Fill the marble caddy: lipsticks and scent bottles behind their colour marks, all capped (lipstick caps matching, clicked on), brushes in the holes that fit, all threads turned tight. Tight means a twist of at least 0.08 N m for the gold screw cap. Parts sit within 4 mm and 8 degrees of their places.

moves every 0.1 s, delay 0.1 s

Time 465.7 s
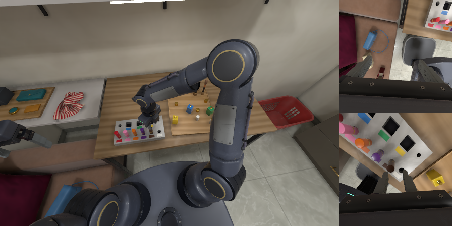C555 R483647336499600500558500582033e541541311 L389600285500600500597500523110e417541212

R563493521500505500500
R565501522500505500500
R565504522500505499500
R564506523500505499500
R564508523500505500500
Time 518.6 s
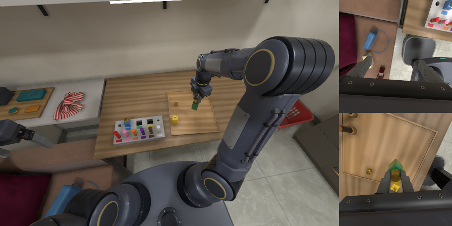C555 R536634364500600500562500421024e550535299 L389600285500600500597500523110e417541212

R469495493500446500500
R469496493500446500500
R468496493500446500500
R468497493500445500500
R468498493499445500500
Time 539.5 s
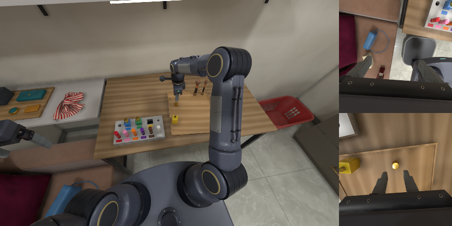C555 R513660388500600500496500600037e541557330 L389600285500600500597500523110e417542212

R501540499
R501527499
R500512499
R501502499
hold
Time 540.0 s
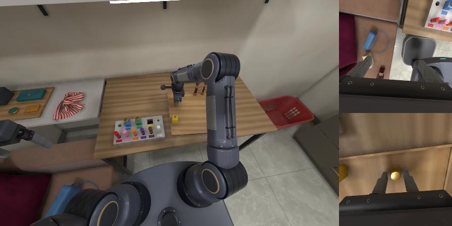C555 R513672388500600500496500600037e540562335 L389600285500600500597500523110e417542212

hold
R500501500500500500463
R500503500
R500502500
hold
hold
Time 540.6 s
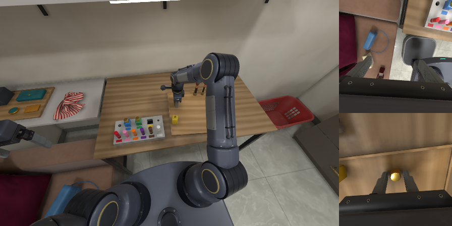C555 R513673388500600500496500600026e539563335 L389600285500600500597500523110e417541212

hold
hold
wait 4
R501498499500499500500
R501491498500493500500
R500484495500485500500
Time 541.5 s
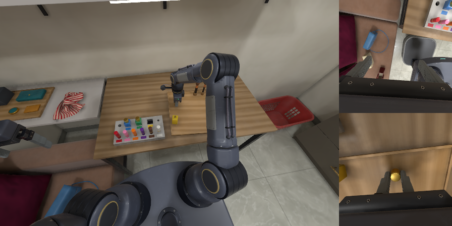C555 R513672388500600500492500600024e540562335 L389600285500600500597500523110e417542212

R499479487500470500500
R499478479500457500500
R499479474500450500500
R498481472500449500500
R498483470500449500500
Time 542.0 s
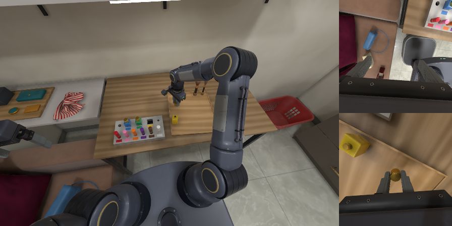C555 R512661378500600500428500569024e548555328 L389600285500600500597500523110e417541212

R498484470500448500500
R498486469500449500500
R497487469499449501500
R498488468499448500500
R498490469500449500500
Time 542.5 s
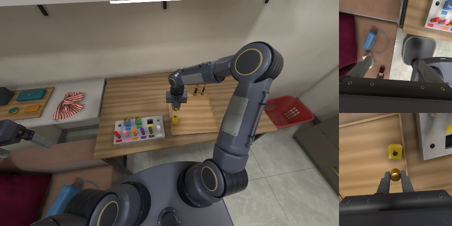C555 R510654361500600500403500475024e558549321 L389600285500600500597500523110e417541212

R498494472500456500500
R499498478500465500500
R500501488499480500500
R500500495
hold
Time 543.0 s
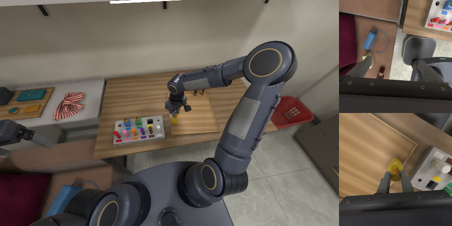C555 R510653354500600500422500437024e561548318 L389600285500600500597500523110e417541212

hold
R501506500
R501512501
R501513501
R501508500
R501505499
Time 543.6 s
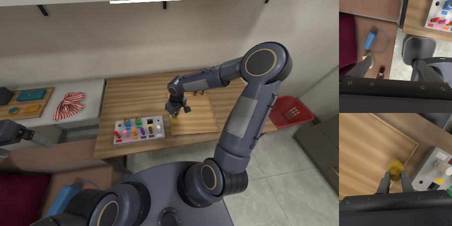C555 R510657354500600499422500437024e560550320 L389600285500600500597500523110e417541212

R501504499501503501500e496499500
R500503499501516500500
R500503499500533500500
R501504499500547500500
R501504499500556501500
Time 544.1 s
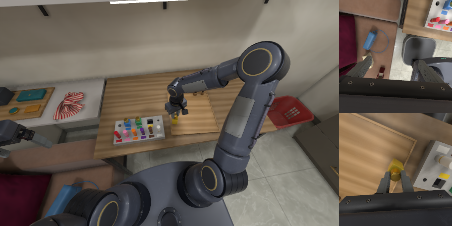C555 R510658354500600500407500464024e557548319 L389600285500600500597500523110e417541212

R500504499500559500500
R500504499499560500500
R500503499499560500500
R500503499500561500500
R500503499500560500500
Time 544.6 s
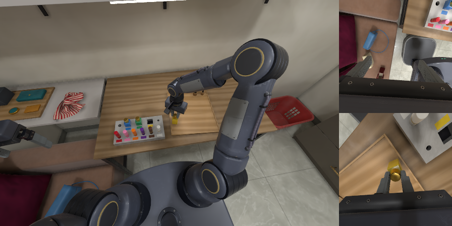C555 R510658354500600500422500562024e550545316 L389600286500600500597500523110e417541212

R500503499500561500500
R501503499500560500500e480495494
R500503500500561500500
R500503500500560500500
R500503500500561500500
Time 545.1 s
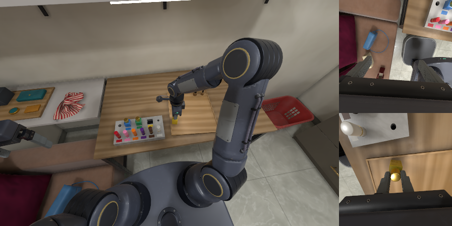C555 R510658354500600500527500596024e542542312 L389600286500600500597500523110e417541212

R501503499500560500500
R501503499500561500500
R501503499500559500500
R501503500500560500500
R501503500500561500500
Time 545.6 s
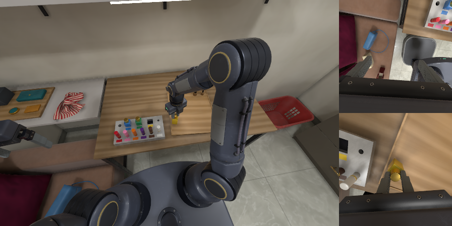C555 R510658354500600500594500534024e532540308 L389600286500600500597500523110e417541212

R501503500500560500500e474502492
R501503500500561500500
R501503499500560500500
R501503499500561500500
R501503499500560500500
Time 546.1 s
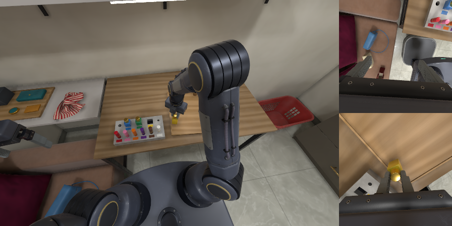C555 R510658354500600500567500426024e520541304 L389600286500600500597500523110e417541212

R501503500500559500500
R501503499500560500500
R501503499500561500500
R501503499500560500500
R501503499500559500500
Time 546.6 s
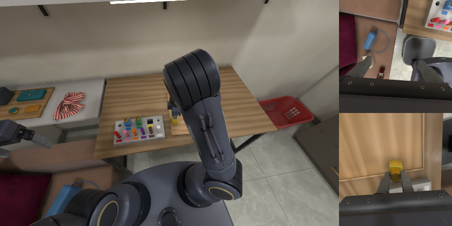C555 R510658354499600500470500405024e507544299 L389600286500600500597500523110e417541212

R501503499500560500500e467517491
R501503499500554500500
R501503499500544499500
R501503499499527500500
hold
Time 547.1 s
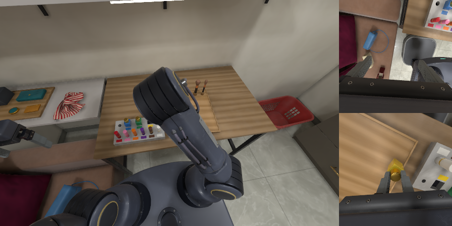C555 R510658354500600500409500458024e495551295 L389600286500600500597500523110e417541212

R501503499500502500500
hold
hold
R501498499
R501492499500498500500
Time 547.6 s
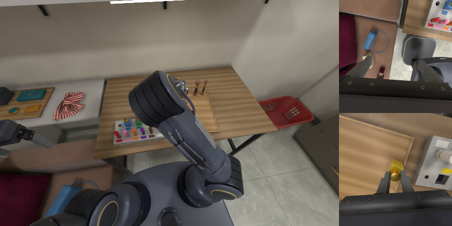C555 R510658354500600500409500459024e495551295 L389600285500600500597500523110e417541212

R500486500500486500500
R500484499500472500500
R500484499500458500500
R499483499500450501500
R498483499500447501500
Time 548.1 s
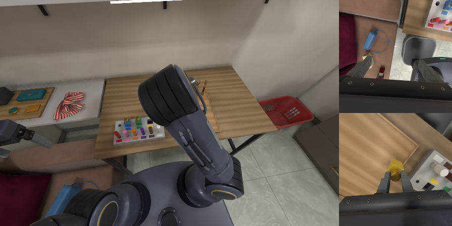C555 R509650354500600500451500413024e504544293 L389600285500600500597500523110e417541212

R498484499500447500500
R497485499500447500500
R495485499500446500500
R493486499500447500500
R492487499500447500500
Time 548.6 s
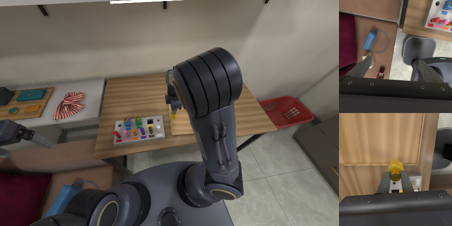C555 R506643354500600500543500410024e518537293 L389600285500600500597500523110e417541212

R491488499500447500500
R490489499500446500500
R489491498500447500500
R487492498500447501500e511499505
R486494498500447501500
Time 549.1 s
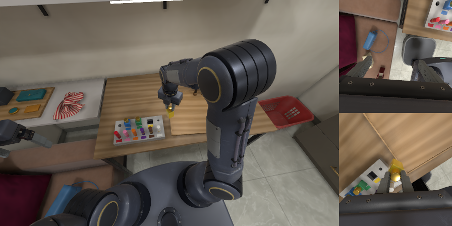C555 R500638354500600500596500473024e527535295 L389600285500600500597500523110e417541212

R486495498500446500500
R486497499500447500500
R486498499500447500500
R486499498500447500500
R485500498500447500500
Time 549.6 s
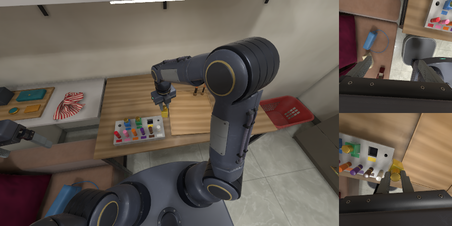C555 R493637353500600500577500564024e531536300 L389600285500600500597500523110e417541212

R485501498500447501500
R486502498500448501500
R487502498500448500500
R486503498500446500500e498506511
R486504499500447501500
